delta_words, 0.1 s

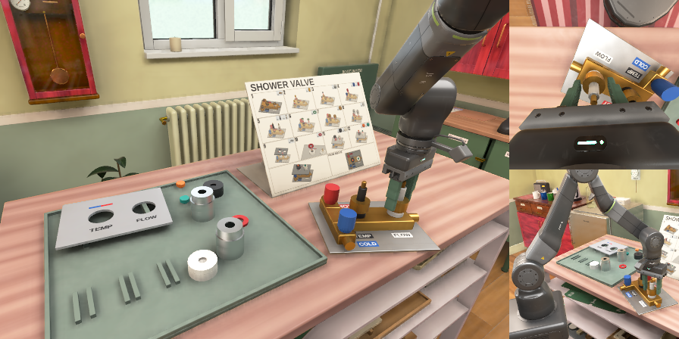R 323 351 568, 0 100 0, -80 0 -60, 50. Base. Camera 418, 1 45 89, 100 -3 0

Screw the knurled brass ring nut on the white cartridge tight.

R right 1 up 2 cw 1 open 5 B500500500
